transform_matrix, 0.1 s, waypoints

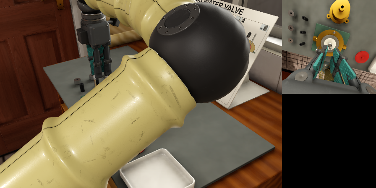R 674 0 1027, 0 1 -100, -34 -94 -1, 19. Camera 197 -589 1405, 63 57 -53, 65 -76 -5
matrix: 0.939 -0.343 0.005 0.674 -0.343 -0.939 0.006 0.000 0.002 -0.007 -1.000 1.027; gripper: 0.019

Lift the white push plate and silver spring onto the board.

matrix: 0.938 -0.348 0.003 0.674 -0.348 -0.938 0.007 0.000 0.000 -0.007 -1.000 1.003
